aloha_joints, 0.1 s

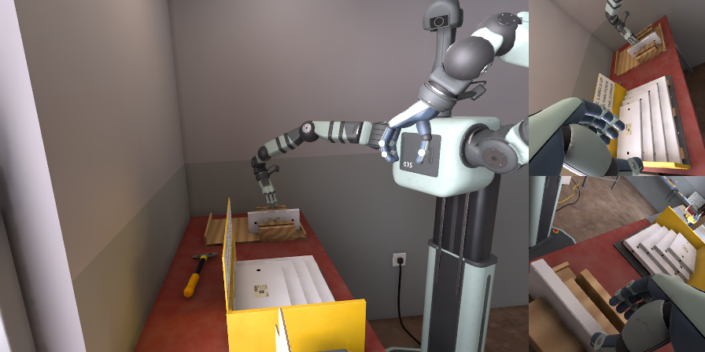R joints 105 54 13 45 32 -80 -152, 398 -543 139, -19 -8 -98, 16 98 -11, 38, tips 13 16 104, 18 65 105, 3 67 105, -11 66 102. L joints 159 55 51 105 58 -51 -94, 419 225 460, 1 2 -100, -35 94 2, 36, tips 12 -15 104, 18 -64 105, 3 -64 105, -10 -64 102. Torso joints 825. Base. Camera 914 690 576, -35 -91 -22, -93 37 -4
[2.768, 0.966, 0.891, 1.831, 1.011, -0.884, -1.643, 0.45, 0.012, -0.015, 0.104, 0.018, -0.064, 0.105, 0.003, -0.064, 0.105, -0.010, -0.064, 0.102, 1.830, 0.942, 0.230, 0.778, 0.562, -1.394, -2.661, 0.47, 0.013, 0.016, 0.104, 0.018, 0.065, 0.105, 0.003, 0.067, 0.105, -0.011, 0.066, 0.102, 0.825, 0.000, 0.000, 0.000]

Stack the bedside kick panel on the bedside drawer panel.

[2.768, 0.966, 0.890, 1.831, 1.011, -0.884, -1.644, 0.44, 0.012, -0.015, 0.104, 0.018, -0.064, 0.105, 0.004, -0.064, 0.105, -0.010, -0.064, 0.102, 1.706, 0.954, 0.312, 0.736, 0.491, -1.374, -2.616, 0.49, 0.013, 0.013, 0.104, 0.018, 0.065, 0.105, 0.003, 0.066, 0.105, -0.011, 0.066, 0.102, 0.825, 0.000, 0.000, 0.000]
